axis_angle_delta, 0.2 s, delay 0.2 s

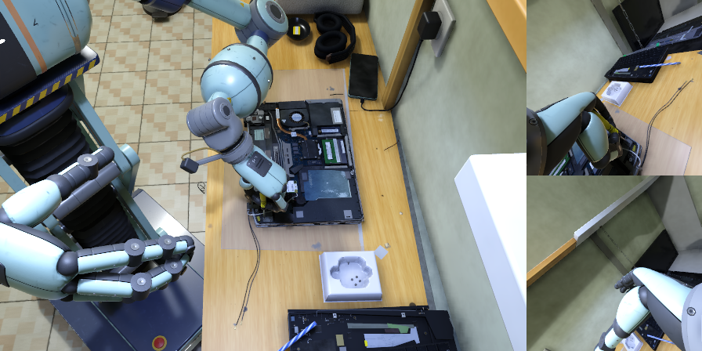R 506 -37 492, 7 94 -32, 99 -10 -8, 96, tips 15 -12 123, 21 106 124, 4 106 125, -13 107 122. L 436 213 75, 4 4 -100, -97 -24 -5, 0, tips 18 -35 107, 19 -55 108, 7 -45 63, -10 -43 56. Camera 707 -103 814, -36 41 -84, 74 67 1

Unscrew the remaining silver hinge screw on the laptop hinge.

right position: 0.1 0.0 0.0
left position: 0.3 0.2 -0.1; rotation: -0.77 0.64 -0.02 3.0; thumb: 0.3 -1.1 -0.6; index: 0.3 1.2 -0.7; ring: 0.0 0.0 0.0
